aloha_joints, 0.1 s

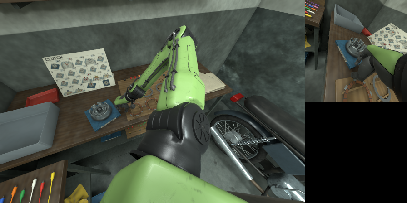R joints -47 103 123 -22 97, 410 -323 78, 6 8 -99, 97 21 8, 15, tips 15 26 124, 16 67 125, 6 44 74, -10 40 66. Torso joints 744. Base. Head -66 52. Camera 80 -69 642, 25 -56 -79, -91 -41 0
[-0.819, 1.803, 2.144, -0.380, 1.686, 0.15, 0.015, 0.026, 0.124, 0.016, 0.067, 0.125, 0.006, 0.044, 0.074, -0.010, 0.040, 0.066, 0.744, 0.000, 0.000, 0.000, -1.153, 0.909]

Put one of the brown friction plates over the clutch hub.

[-0.829, 1.760, 2.203, -0.535, 1.770, 0.16, 0.015, 0.026, 0.124, 0.015, 0.068, 0.125, 0.006, 0.044, 0.074, -0.010, 0.041, 0.066, 0.744, 0.000, 0.000, 0.000, -1.152, 0.909]
